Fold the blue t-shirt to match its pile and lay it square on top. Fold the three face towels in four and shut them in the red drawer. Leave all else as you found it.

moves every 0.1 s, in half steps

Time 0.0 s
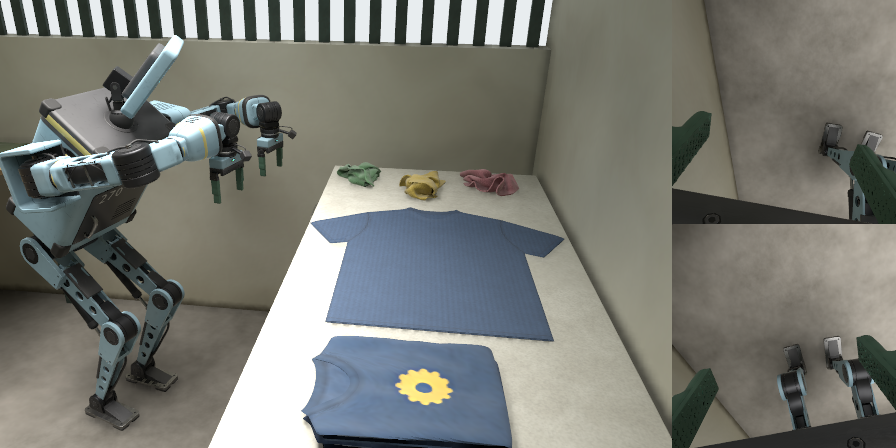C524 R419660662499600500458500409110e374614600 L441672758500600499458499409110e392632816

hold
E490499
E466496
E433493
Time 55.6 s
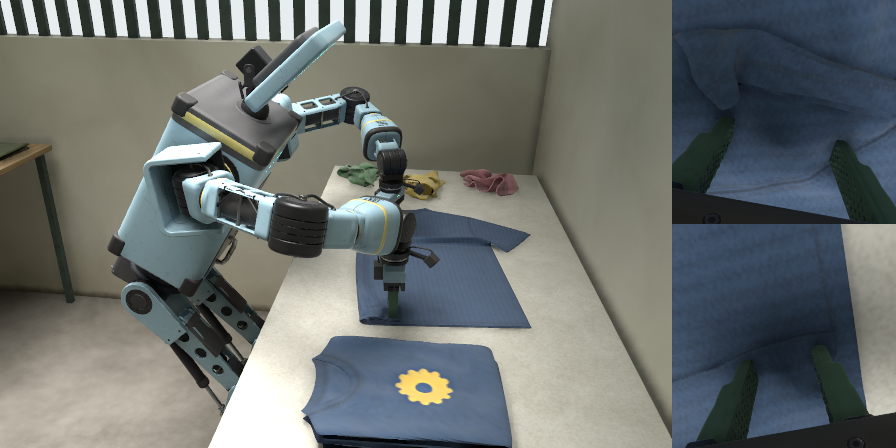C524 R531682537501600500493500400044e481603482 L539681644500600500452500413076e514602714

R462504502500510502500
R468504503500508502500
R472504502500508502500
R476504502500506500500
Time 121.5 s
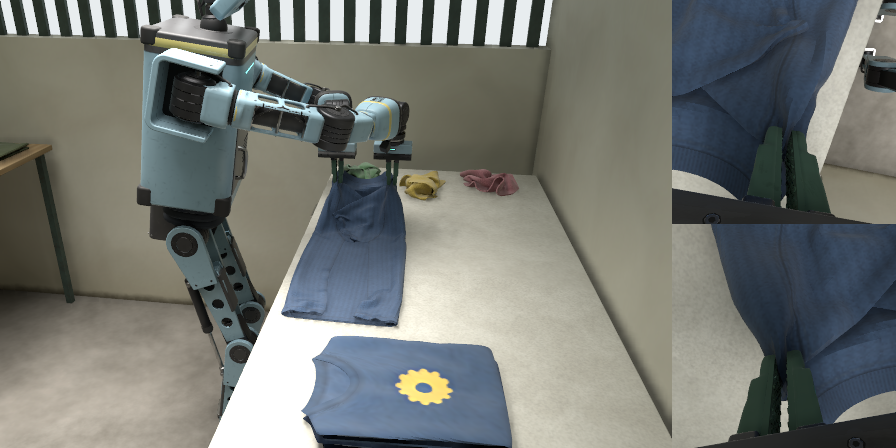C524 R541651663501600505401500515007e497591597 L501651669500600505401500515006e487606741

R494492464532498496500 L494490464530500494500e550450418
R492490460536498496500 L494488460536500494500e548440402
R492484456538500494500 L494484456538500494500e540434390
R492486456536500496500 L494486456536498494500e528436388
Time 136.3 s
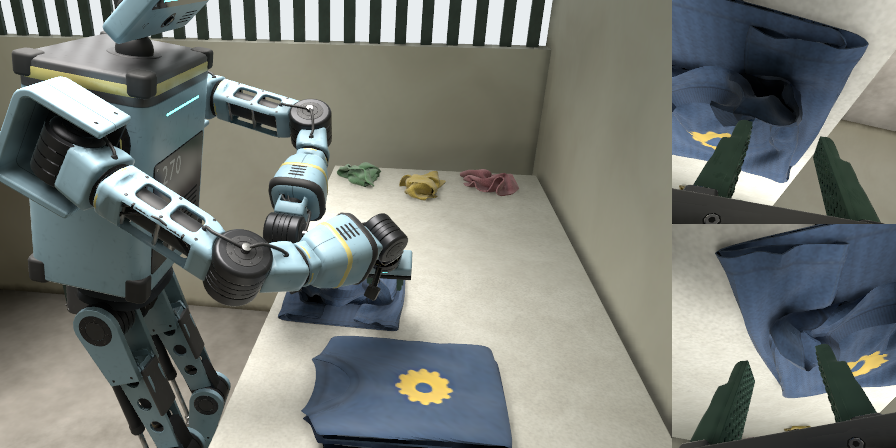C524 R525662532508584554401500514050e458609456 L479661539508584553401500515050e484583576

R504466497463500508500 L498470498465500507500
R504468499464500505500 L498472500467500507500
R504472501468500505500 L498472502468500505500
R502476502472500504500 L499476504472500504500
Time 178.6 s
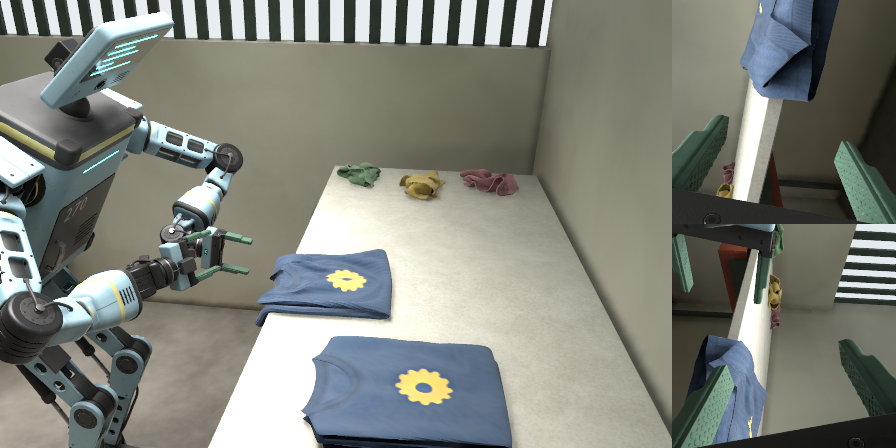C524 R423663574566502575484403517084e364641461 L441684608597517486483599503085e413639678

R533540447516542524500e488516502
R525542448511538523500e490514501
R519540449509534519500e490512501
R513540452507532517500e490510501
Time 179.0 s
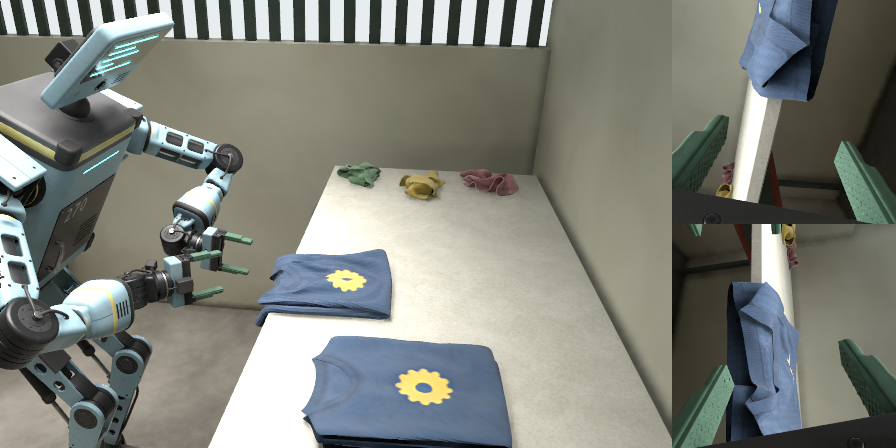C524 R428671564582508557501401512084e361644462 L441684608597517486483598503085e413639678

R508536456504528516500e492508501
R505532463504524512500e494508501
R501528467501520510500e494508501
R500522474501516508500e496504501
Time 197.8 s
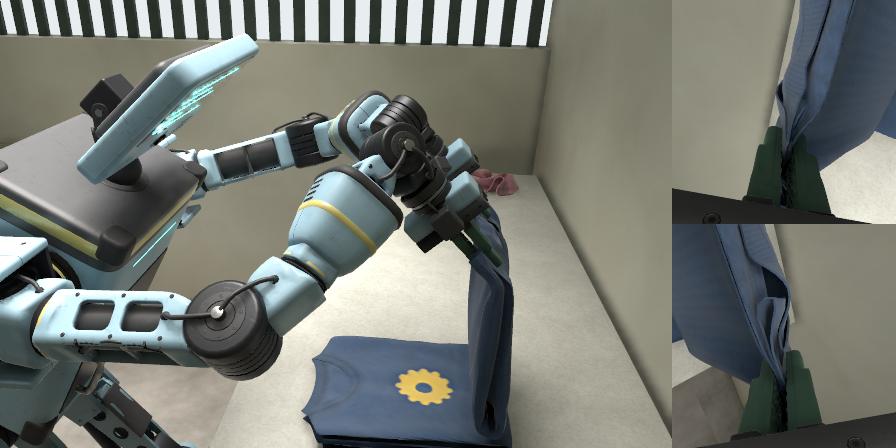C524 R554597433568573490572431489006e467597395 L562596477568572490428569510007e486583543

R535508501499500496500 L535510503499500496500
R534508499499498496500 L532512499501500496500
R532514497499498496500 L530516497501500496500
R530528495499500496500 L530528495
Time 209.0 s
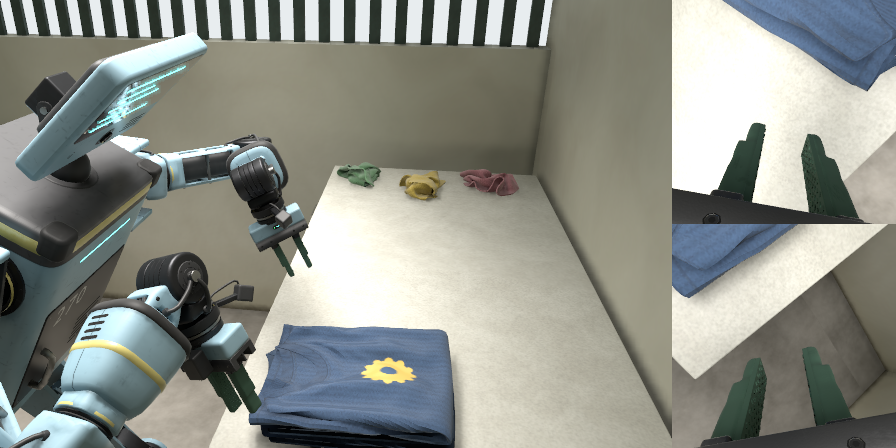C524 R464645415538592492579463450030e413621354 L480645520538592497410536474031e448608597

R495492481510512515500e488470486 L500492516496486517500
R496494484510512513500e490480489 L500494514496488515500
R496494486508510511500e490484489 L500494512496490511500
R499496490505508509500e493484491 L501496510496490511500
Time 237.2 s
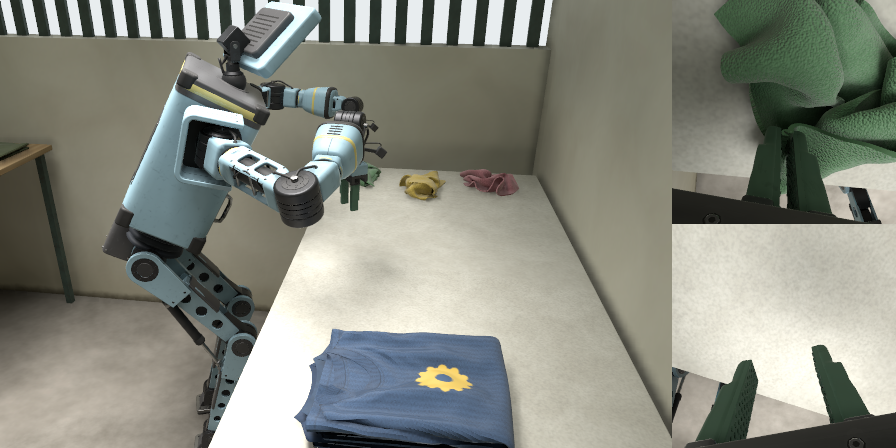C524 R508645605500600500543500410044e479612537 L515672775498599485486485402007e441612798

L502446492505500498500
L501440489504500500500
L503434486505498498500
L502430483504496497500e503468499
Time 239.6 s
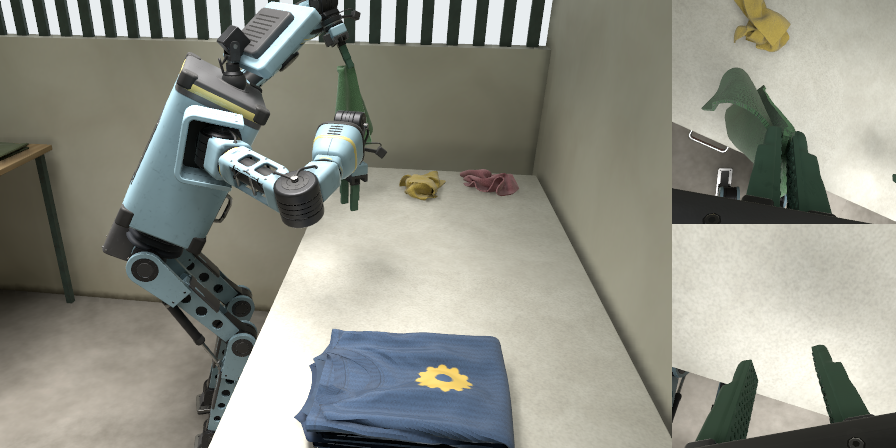C524 R508645605500600500543500410044e479612537 L511573724541589480512473404007e453571783

L494466465493494492500e500476487
L495468466493494492500
L496470469495496493500
L498484483
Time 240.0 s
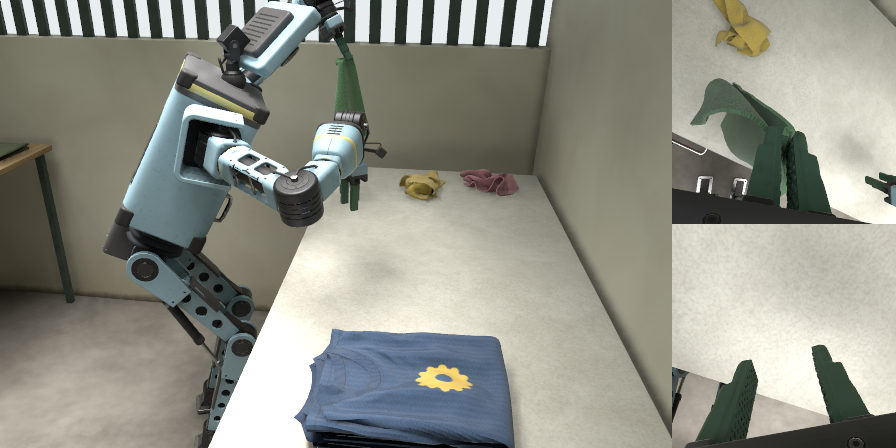C524 R508645605500600500543500410044e479612537 L510566717546586478514469406007e453566780

L498494495499498497500
hold
hold
hold
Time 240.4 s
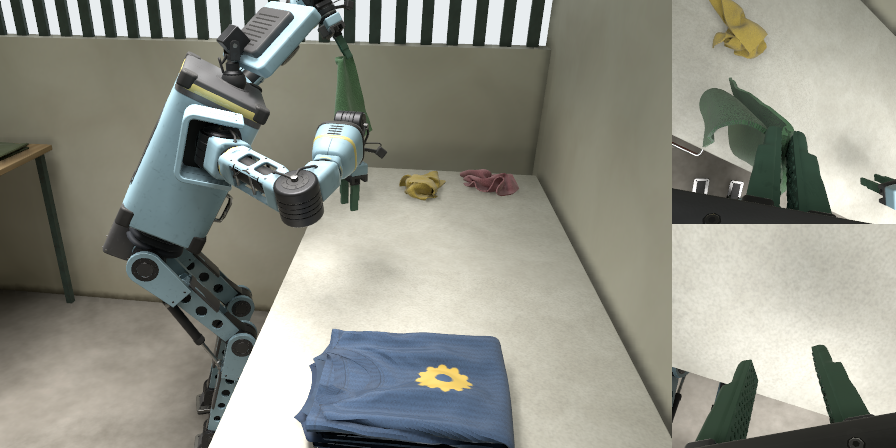C524 R508645605500600500543500410044e479612537 L510565716548585478514468406007e453566779

hold
hold
hold
hold
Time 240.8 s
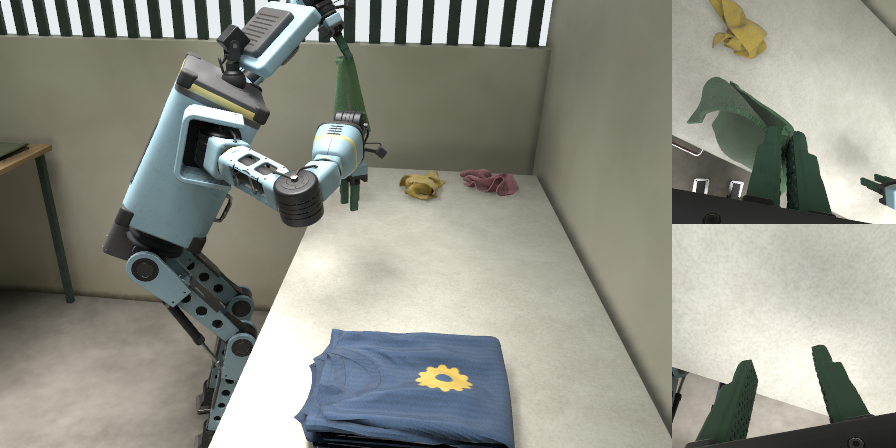C524 R508645605500600500543500410044e479612537 L510565716548585478514468406007e453566779

hold
hold
hold
hold
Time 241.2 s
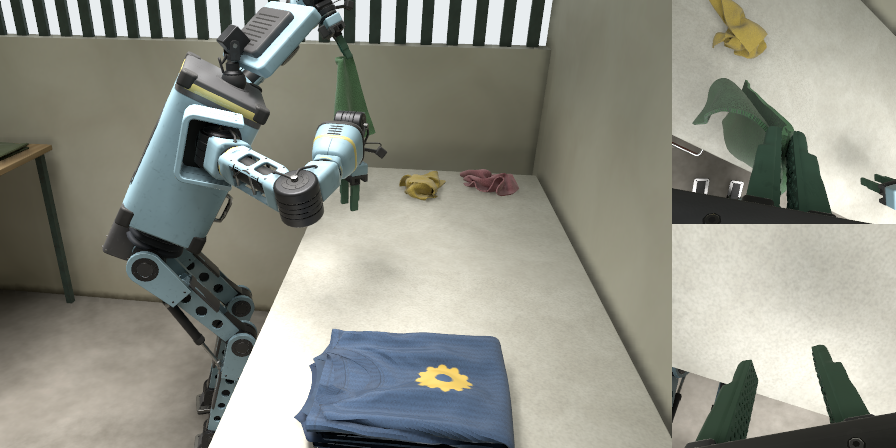C524 R508645605500600500543500410044e479612537 L510565716548585478514468406007e453566779

hold
hold
hold
hold
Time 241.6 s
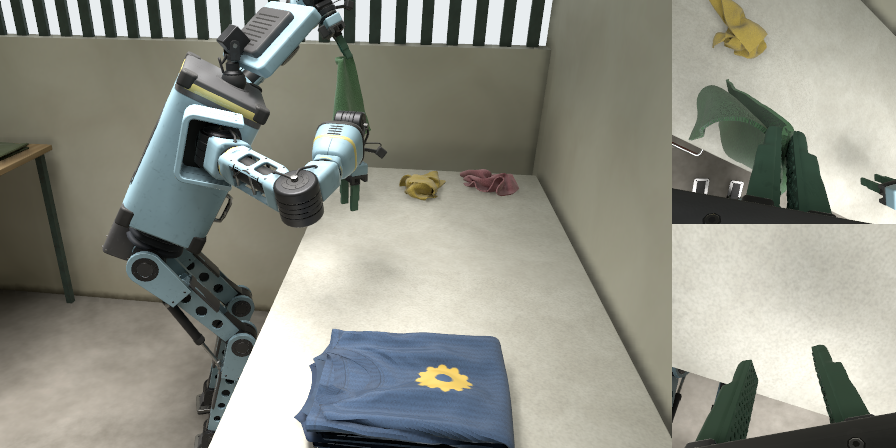C524 R508645605500600500543500410044e479612537 L510565716548585478514468406007e453566779

hold
hold
hold
hold
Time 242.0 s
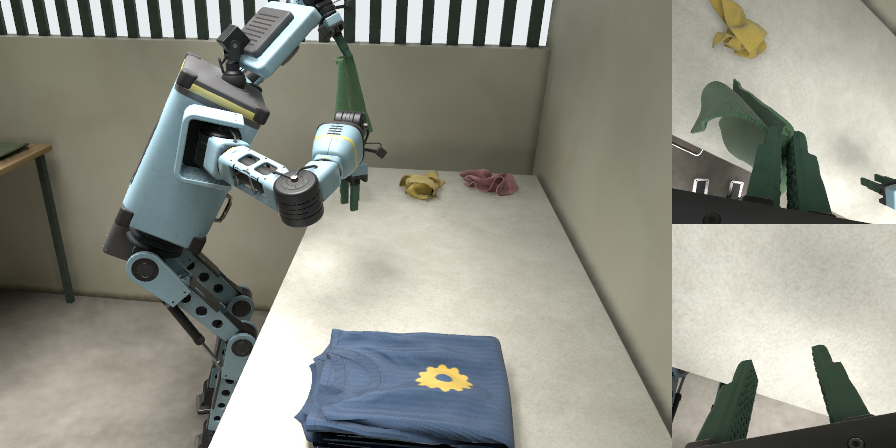C524 R508645605500600500543500410044e479612537 L510565716548585478514468406007e453566779

hold
hold
hold
hold
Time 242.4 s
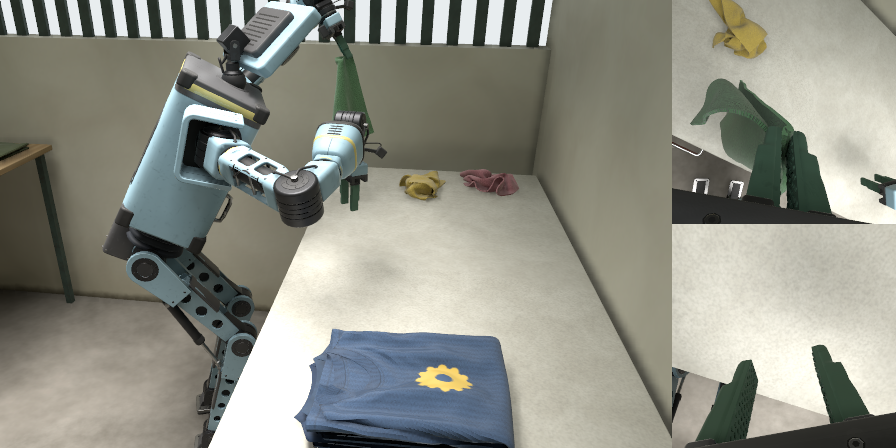C524 R508645605500600500543500410044e479612537 L510565716548585478514468406007e453566779

hold
hold
hold
hold
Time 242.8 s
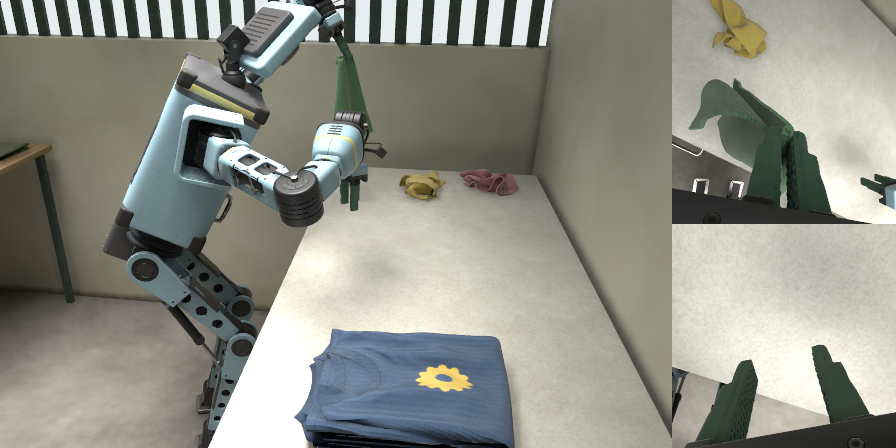C524 R508645605500600500543500410044e479612537 L510565716548585478514468406007e453566779

hold
hold
hold
B499498499
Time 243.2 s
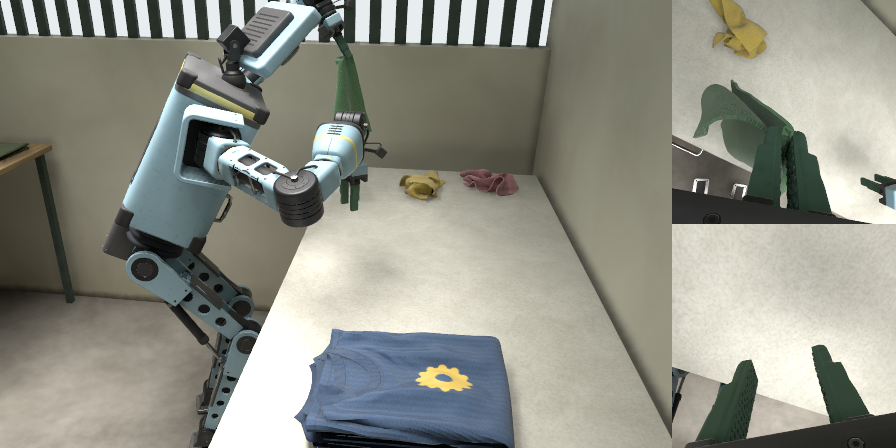C524 R508645605500600500543500410044e479612537 L510565716548585478514468406007e453566779

B497494497
B495490495
B493486492
B492483490
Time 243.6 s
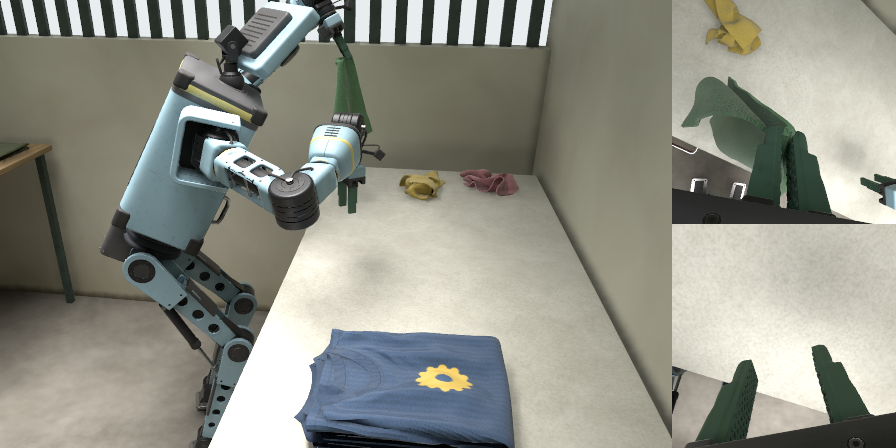C524 R506645600500600500542500409044e476612531 L509565711547585478513468406007e454566774

B490479488
B488476487
B487473485
B485471483
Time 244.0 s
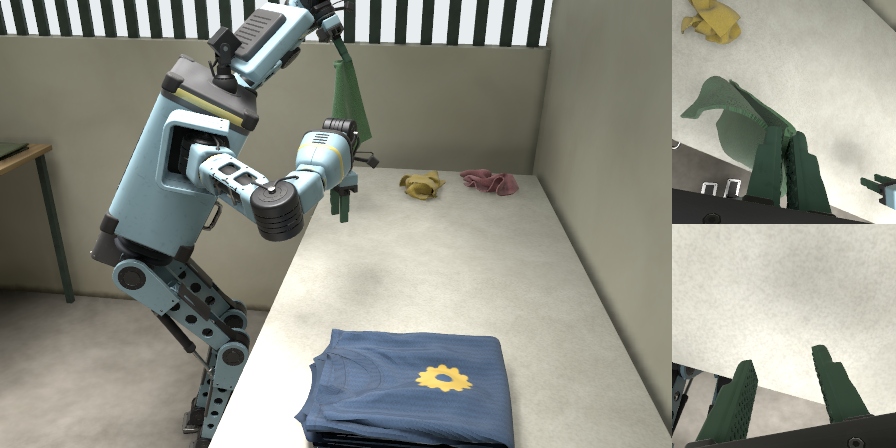C524 R500645585500600500538500408044e467612518 L508565695546585476509468406007e455566761

B484468482
B483466481
B482464480
B481463479
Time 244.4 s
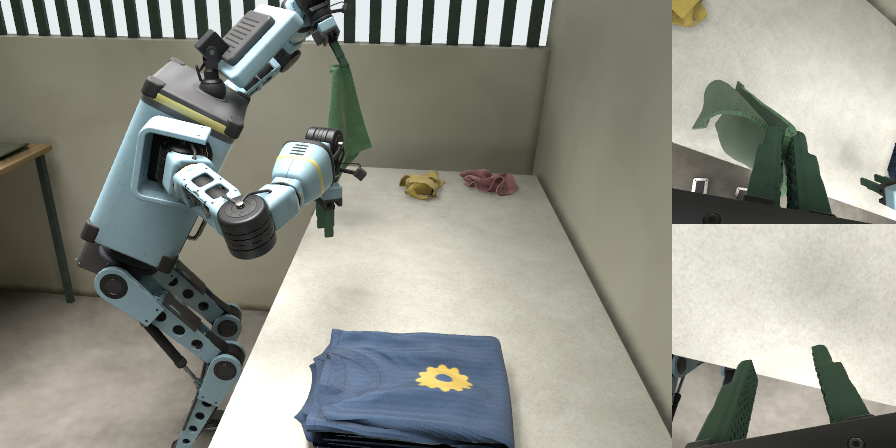C524 R491645563500600500533500406044e454612498 L505565673545585473504468405007e456566742

B481463479
B481462479
B481462479
B481463479
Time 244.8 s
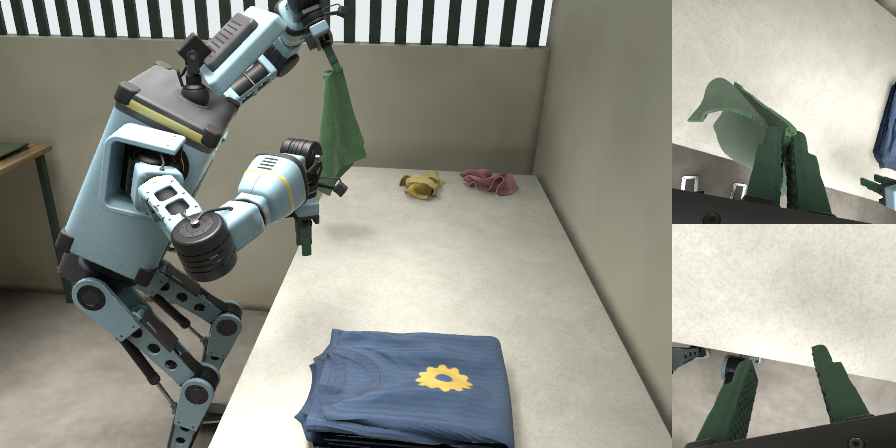C524 R479645540500600500527500404044e438612477 L500565648543585470498468405007e455566720

B482464479
B482464480
B483466481
B484468482
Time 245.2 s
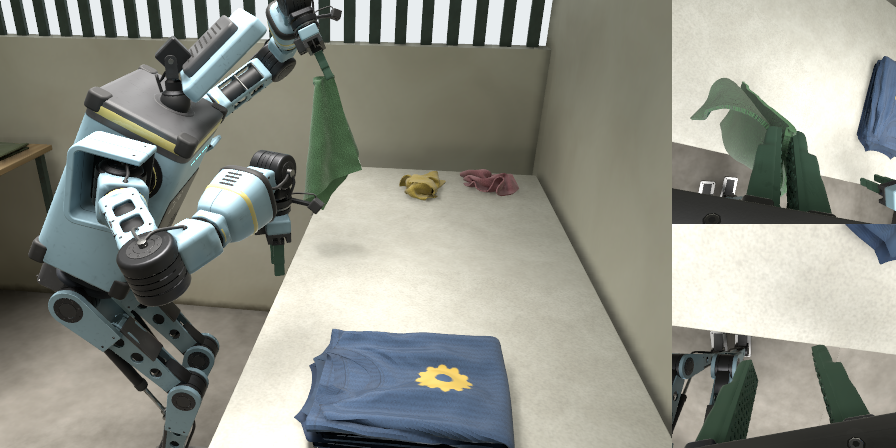C524 R468645521500600500522500402044e422612458 L495565628541585468493468405007e454566700

B486471483
B487474485
B488477487
B490479489
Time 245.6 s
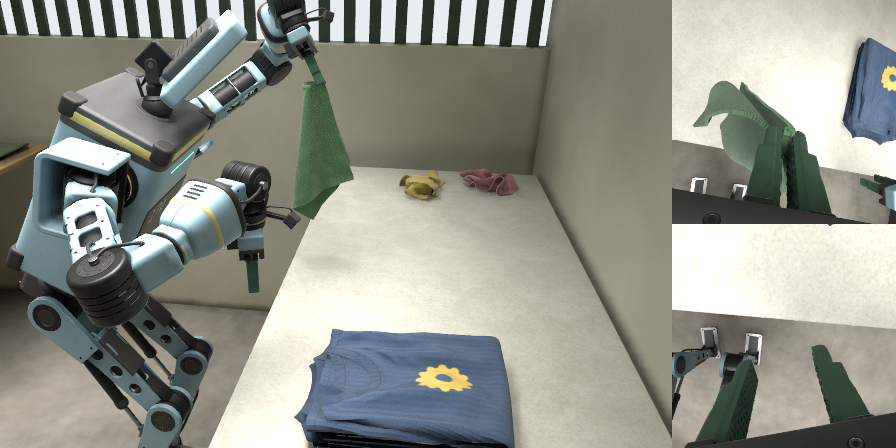C524 R456645503500600500516500401044e408612445 L489565608540585466488468406007e452566685

B492483490
B494487492
B496491495
B497495497
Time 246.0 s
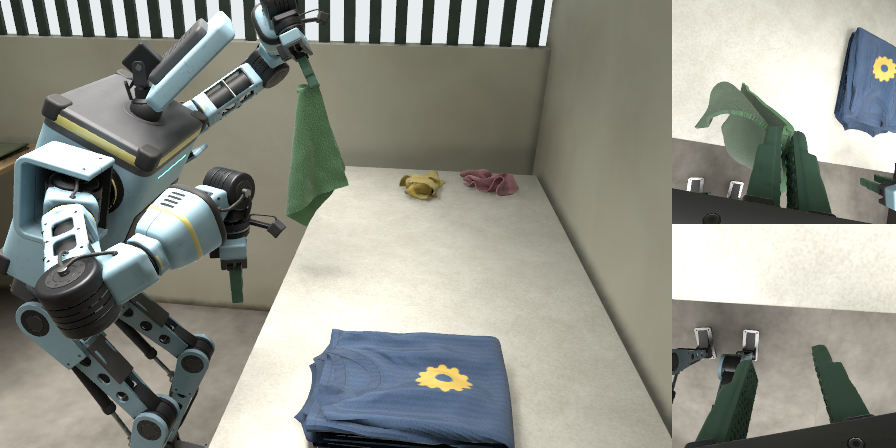C524 R450645495500600500514500401044e401612438 L485565600539585465485468406007e451566677

hold
hold
hold
hold
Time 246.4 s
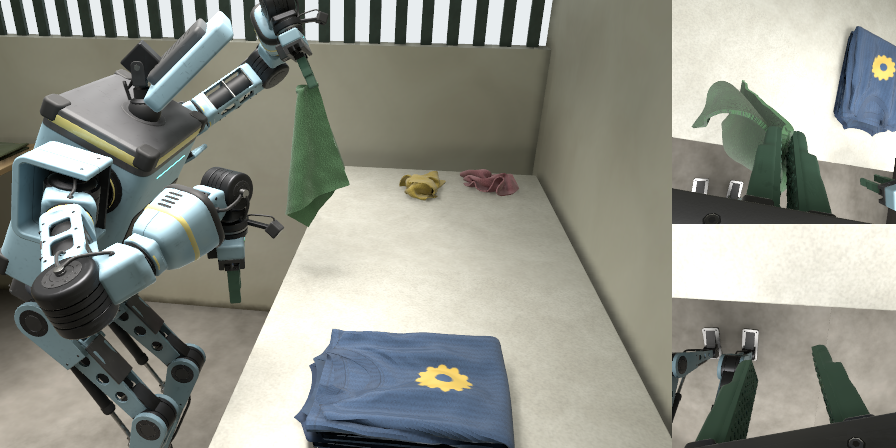C524 R449645494500600500514500401044e401612438 L485565599539585465485468406007e451566677

L500500498500502500500
hold
hold
hold
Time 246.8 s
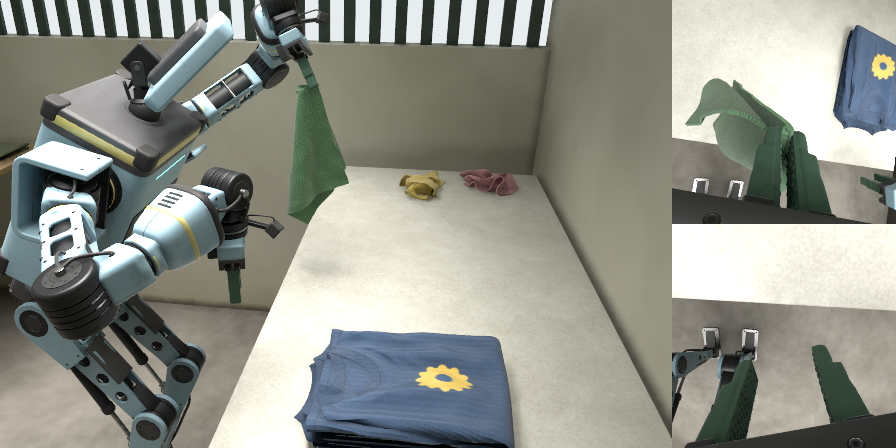C524 R449645494500600500514500401044e401612438 L485565599538585465484468406007e451566677

E495494
E475475
E450449
E432432
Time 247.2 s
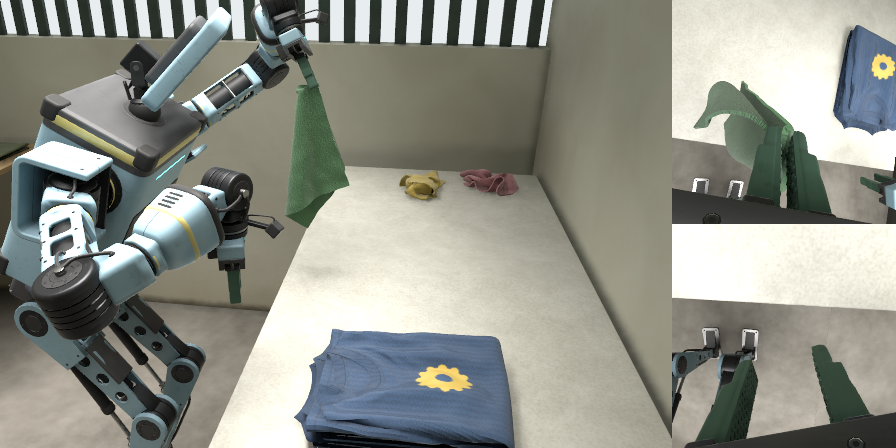C524 R449645494500600500514500401044e401612438 L485565599538585465484468406007e451566677

E435435
hold
hold
hold
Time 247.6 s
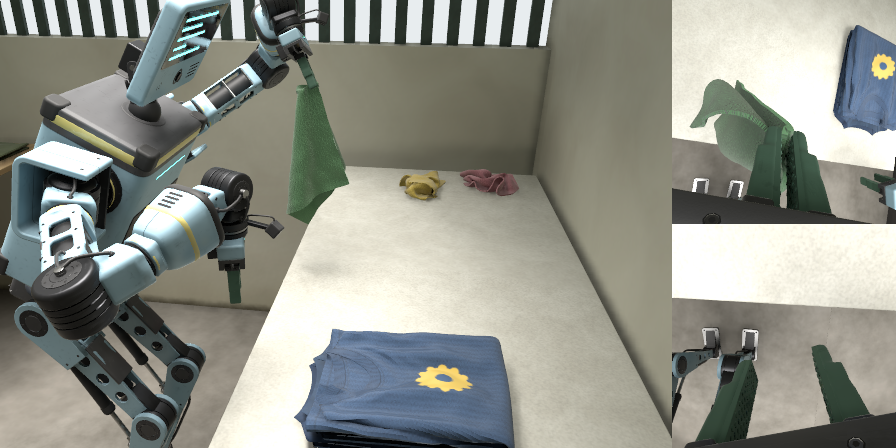C524 R449645494500600500514500401044e401612438 L485565599538585465484468406007e451566677

hold
hold
hold
hold
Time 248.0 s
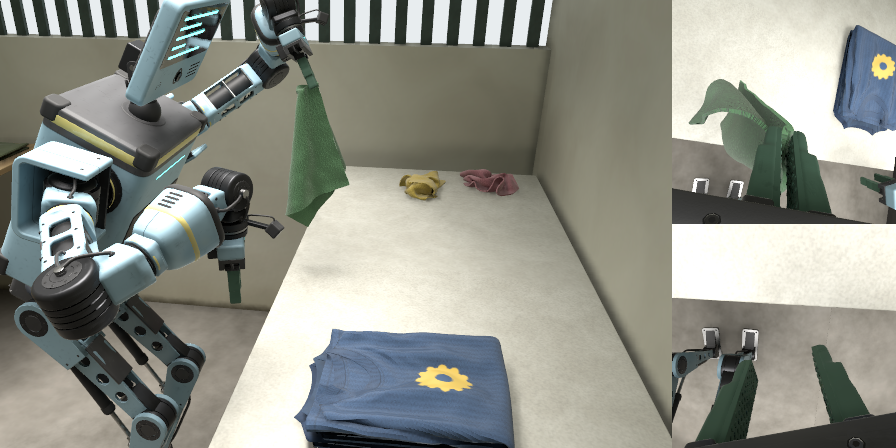C524 R449645494500600500514500401044e401612438 L485565599538585465484468406007e451566677

hold
L507502477506498497500
L514504456509496493500
L516506443513496490500
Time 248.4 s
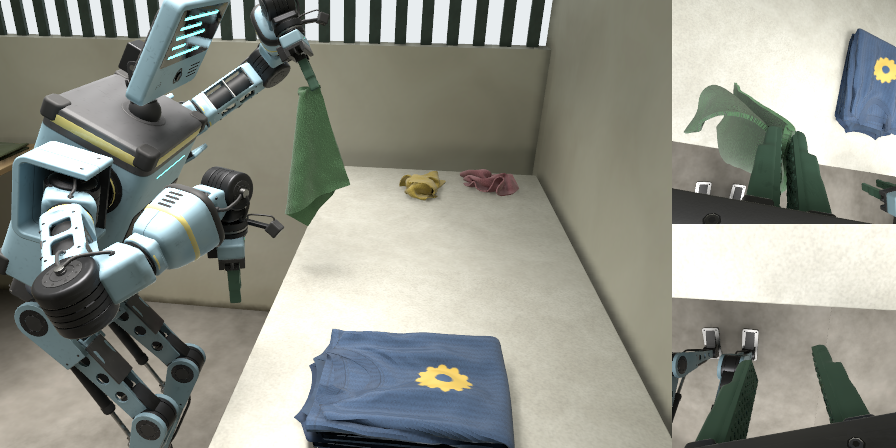C524 R449645495500600500514500401044e401612438 L486566596540586467485471406007e452564672

L517506445513498490500
L517504447511498492500
L516504451511496492500
L510502468
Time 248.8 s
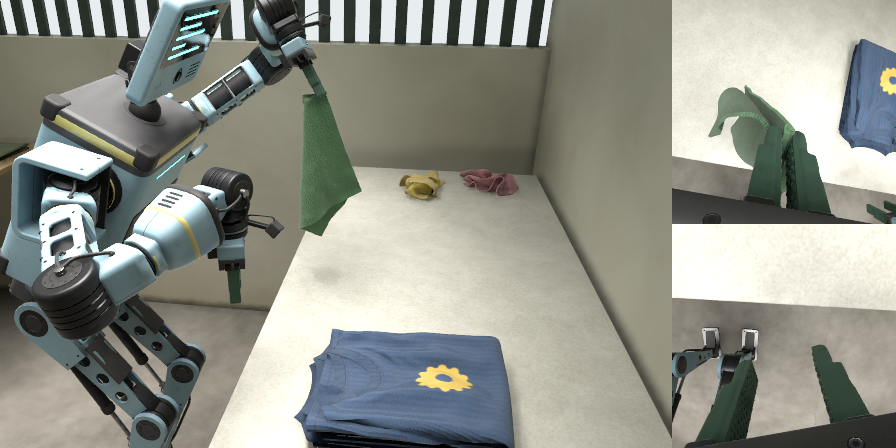C524 R449645494500600500514500401044e401612438 L491567583546586477486482403006e454560659

L502502488502500498490
L500500502500500498500
hold
hold
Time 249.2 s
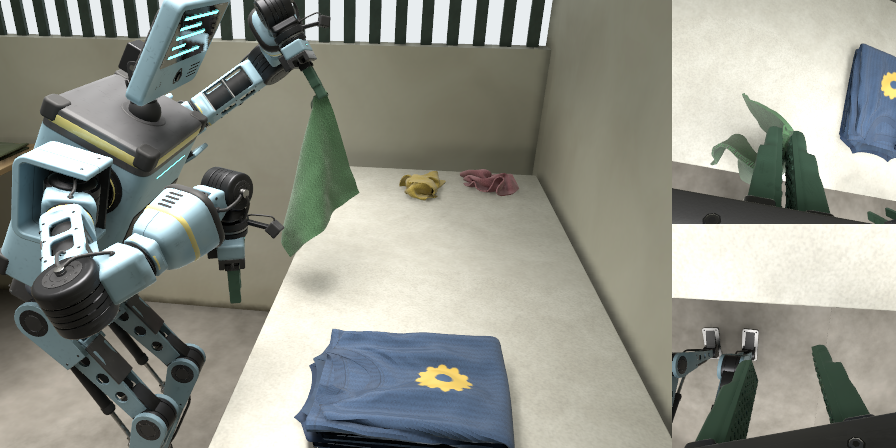C524 R449645494500600500514500401044e401612438 L491567582548585478486482402005e455560658

hold
hold
hold
hold
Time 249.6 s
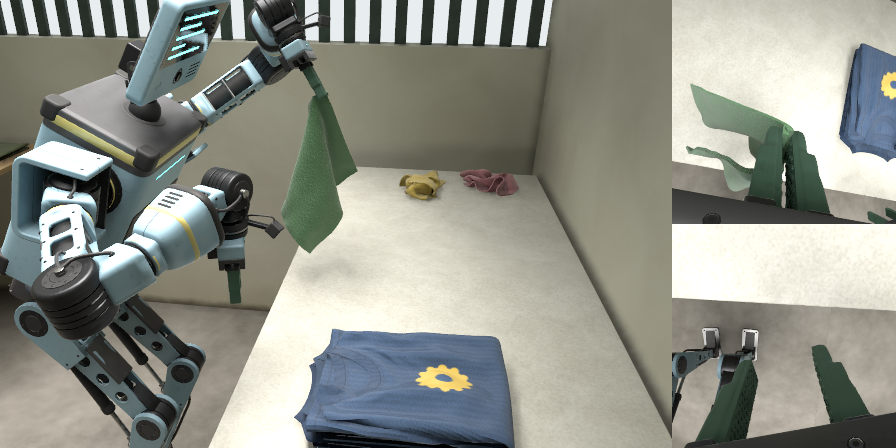C524 R449645494500600500514500401044e401612438 L491567582548585478486483402005e455560658

hold
hold
R504500501504496497540 L500500500502504500500
R509498505507492495540 L500500500504508499500
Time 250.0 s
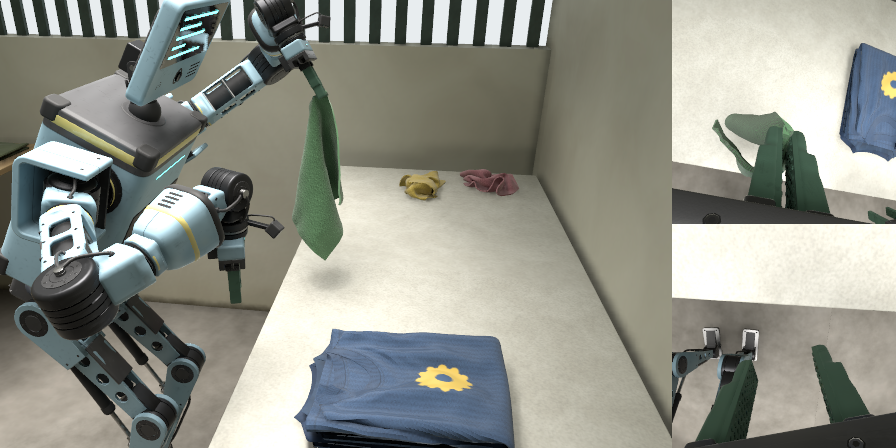C524 R449645494500600501514501401044e400612438 L491567582548585478486483402005e455560658

R509498505509490493540 L500500500506510499500
R509498507509490493530 L500500500506512499500
R511500507511488492500 L500500500506514497500
R511500507511488492500 L500500502506514497500
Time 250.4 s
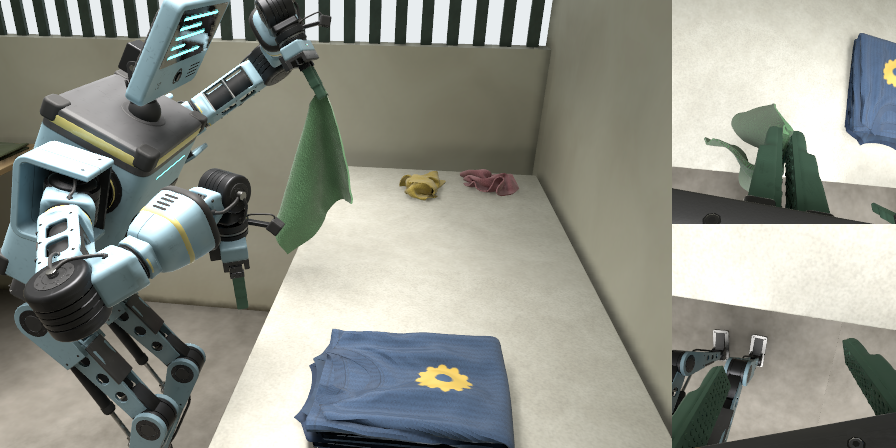C524 R451645496505600508522506403090e398612437 L491567582547586477478486403005e455560658

R513498508511488492500 L500500500506514497500
R514498510513486492500 L500500500506516499500e497498505
R514498510515484490500 L500502502506516499500
R514498512515484490500 L500500502508518497500
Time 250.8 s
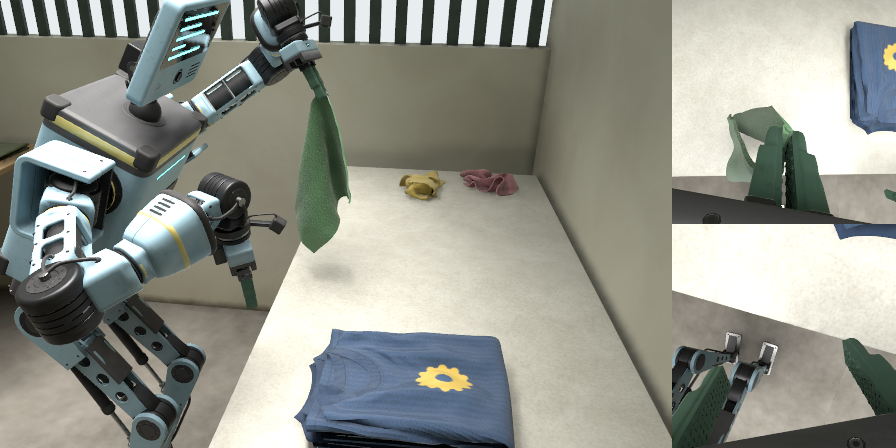C524 R455645498510598519534515407090e395613436 L491567582545586475466491406005e455561659

R516496514517484490500 L500500500508520497500
R518498514518482487500 L500502500508522497500
R518498516518480487500 L500502500510522497500
R521496517518480485500 L500500502510524497500
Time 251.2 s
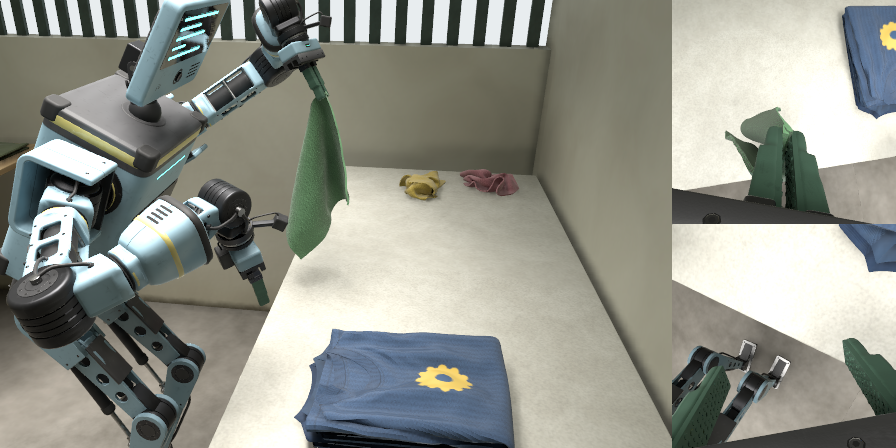C524 R458644501515593534548523415090e393614435 L491568582544586473451498413005e455562660

R521496519520478485500 L500500502510524497500
R519496522522476485500 L500502502510524497500
R521496523522476485500 L500502502512526496500
R521496523522478485500 L500502502512528496500
